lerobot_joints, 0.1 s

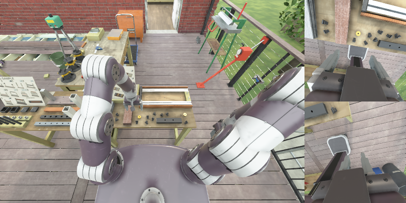R joints 49 7 28 128 0 17 -47, 227 -380 257, 0 0 -100, -3 -100 0, 35. L joints -9 34 11 110 1 25 8, 428 127 228, 0 -1 -100, 0 -100 1, 94. Torso joints 878. Base. Head 0 55. Camera 14 -2 903, 57 0 -82, 0 -100 0
{"right_j1.pos": 48.9, "right_j2.pos": 7.1, "right_j3.pos": 27.7, "right_j4.pos": 128.1, "right_j5.pos": -0.4, "right_j6.pos": 17.0, "right_j7.pos": -47.0, "right_grip.pos": 37, "left_j1.pos": -9.2, "left_j2.pos": 33.6, "left_j3.pos": 11.3, "left_j4.pos": 109.6, "left_j5.pos": 1.1, "left_j6.pos": 25.5, "left_j7.pos": 8.2, "left_grip.pos": 100, "t1.pos": 878.1, "forward.pos": 0.0, "left.pos": 0.0, "turn_left.pos": 0.0, "pan.pos": 0.0, "tilt.pos": 54.9}

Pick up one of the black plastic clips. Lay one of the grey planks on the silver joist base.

{"right_j1.pos": 37.4, "right_j2.pos": 7.1, "right_j3.pos": 30.9, "right_j4.pos": 131.1, "right_j5.pos": 2.2, "right_j6.pos": 10.9, "right_j7.pos": -37.7, "right_grip.pos": 37, "left_j1.pos": -1.3, "left_j2.pos": 35.3, "left_j3.pos": 12.7, "left_j4.pos": 109.0, "left_j5.pos": -0.3, "left_j6.pos": 22.7, "left_j7.pos": 1.0, "left_grip.pos": 100, "t1.pos": 878.1, "forward.pos": 0.0, "left.pos": -0.2, "turn_left.pos": 0.0, "pan.pos": -0.1, "tilt.pos": 54.9}
